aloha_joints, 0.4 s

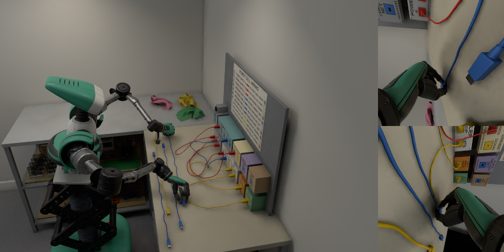R joints 110 65 -118 117 28 -82 49, 535 -373 13, 2 -71 -71, 100 3 1, 2, tips 15 35 124, 16 60 125, 7 44 71, -10 40 63, -21 39 57. L joints 116 46 -125 111 38 -86 60, 557 295 13, 2 70 -71, -100 2 0, 4, tips 15 -33 125, 16 -59 126, 6 -44 74, -10 -40 66, -22 -39 60. Torso joints 191. Base. Camera 335 -1532 1091, 17 86 -48, 98 -20 -1
[2.027, 0.802, -2.182, 1.934, 0.663, -1.493, 1.049, 0.04, 0.015, -0.033, 0.125, 0.016, -0.059, 0.126, 0.006, -0.044, 0.074, -0.010, -0.040, 0.066, -0.022, -0.039, 0.060, 1.911, 1.128, -2.051, 2.035, 0.484, -1.432, 0.862, 0.02, 0.015, 0.035, 0.124, 0.016, 0.060, 0.125, 0.007, 0.044, 0.071, -0.010, 0.040, 0.063, -0.021, 0.039, 0.057, 0.191, 0.000, 0.000, 0.000]

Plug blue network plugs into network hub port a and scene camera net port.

[2.050, 0.831, -2.184, 1.970, 0.651, -1.477, 1.021, 0.00, 0.017, -0.050, 0.119, 0.019, -0.041, 0.119, 0.006, -0.044, 0.069, -0.010, -0.040, 0.061, -0.020, -0.040, 0.056, 1.943, 1.152, -2.052, 2.066, 0.492, -1.419, 0.823, 0.00, 0.016, 0.049, 0.119, 0.018, 0.044, 0.120, 0.007, 0.044, 0.066, -0.010, 0.040, 0.060, -0.020, 0.040, 0.054, 0.191, 0.000, 0.000, 0.000]
